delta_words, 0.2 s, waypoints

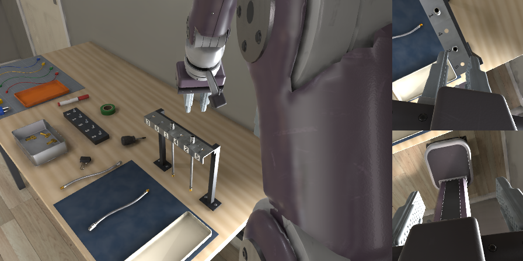R 181 354 486, 0 100 0, 80 0 60, 94. L 12 381 587, -7 93 36, 99 0 17, 26. Camera 738, 2 61 79, 100 -4 0

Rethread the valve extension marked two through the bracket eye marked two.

done
